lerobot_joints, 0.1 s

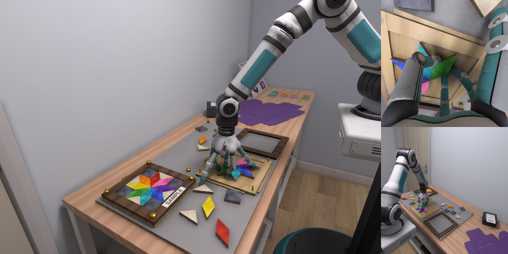R joints -29 39 105 0 36 70, 517 253 36, 0 0 -100, 75 -66 0, 35, tips 0 -26 147, 108 -35 133, 14 19 146, -15 21 147, -105 -34 136. Torso joints 693. Base. Camera 296 937 520, 43 -81 -40, -89 -46 -3
{"j1.pos": -28.8, "j2.pos": 38.6, "j3.pos": 105.4, "j4.pos": 0.3, "j5.pos": 35.8, "j6.pos": 69.6, "grip.pos": 22, "thumb_x.pos": 0.0, "thumb_y.pos": -26.2, "thumb_z.pos": 146.8, "index_x.pos": 107.9, "index_y.pos": -35.1, "index_z.pos": 133.0, "middle_x.pos": 14.3, "middle_y.pos": 19.3, "middle_z.pos": 145.9, "ring_x.pos": -15.1, "ring_y.pos": 21.4, "ring_z.pos": 146.8, "little_x.pos": -105.2, "little_y.pos": -34.4, "little_z.pos": 135.9, "t1.pos": 693.5, "forward.pos": 0.0, "left.pos": 0.0, "turn_left.pos": 0.0}

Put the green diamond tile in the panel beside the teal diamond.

{"j1.pos": -28.8, "j2.pos": 38.7, "j3.pos": 105.4, "j4.pos": 0.3, "j5.pos": 35.7, "j6.pos": 69.6, "grip.pos": 21, "thumb_x.pos": 0.0, "thumb_y.pos": -26.1, "thumb_z.pos": 146.8, "index_x.pos": 108.3, "index_y.pos": -35.3, "index_z.pos": 132.6, "middle_x.pos": 14.3, "middle_y.pos": 19.2, "middle_z.pos": 145.9, "ring_x.pos": -15.1, "ring_y.pos": 21.4, "ring_z.pos": 146.8, "little_x.pos": -106.2, "little_y.pos": -34.4, "little_z.pos": 135.9, "t1.pos": 693.5, "forward.pos": 0.0, "left.pos": 0.0, "turn_left.pos": 0.0}
